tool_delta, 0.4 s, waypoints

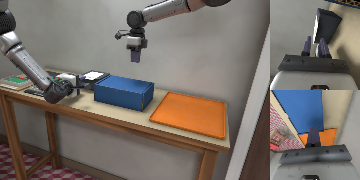R 13 214 909, 0 100 0, 37 0 93, 0. L -240 332 917, 37 0 93, 0 100 0, 24. Base. Camera 1228, 2 37 93, 100 -5 0

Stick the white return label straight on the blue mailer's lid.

R500500500500500500501 L500499541500500500500 B500500500
